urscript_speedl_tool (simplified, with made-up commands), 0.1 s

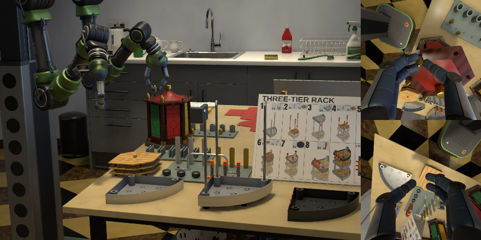R -273 376 1882, 0 100 0, -22 0 98, 19, tips 0 -18 145, 12 18 147, -12 17 146. L -113 407 2389, -7 100 0, 100 7 4, 6, tips 0 12 145, 12 -12 146, -12 -10 146. Base. Camera 639, -1 22 97, 100 2 0

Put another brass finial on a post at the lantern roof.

right: speedl(in_tool([0.000, 0.000, 0.000, 0.00, 0.00, 0.00]), a=5)
right: rq_move(217)
right: set_thumb([0.000, 0.000, 0.000])
right: set_index([0.000, 0.000, 0.000])
right: set_middle([0.000, 0.000, 0.000])
left: speedl(in_tool([0.000, 0.001, 0.020, 0.00, 0.00, 0.00]), a=5)
left: rq_move(255)
left: set_thumb([0.000, 0.000, 0.000])
left: set_index([0.000, 0.000, 0.000])
left: set_middle([0.000, 0.000, 0.000])
set_base([0.000, 0.000, 0.00])
